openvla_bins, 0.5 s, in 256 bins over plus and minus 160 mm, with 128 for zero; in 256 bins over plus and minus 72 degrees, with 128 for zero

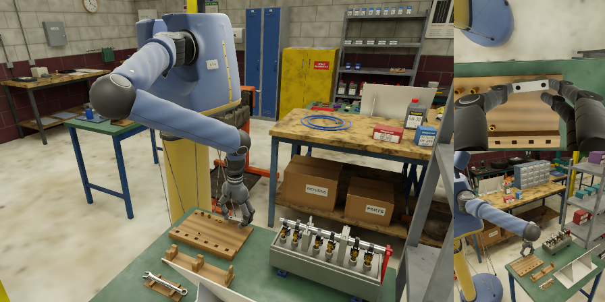R 33 277 1179, 1 91 41, 83 22 -51, 57, tips 0 -41 177, 15 44 179, -15 34 177. Camera 763, -2 -91 -41

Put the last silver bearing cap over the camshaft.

153 91 86 128 109 119 71 128 127 128 128 129 128 128 129 128
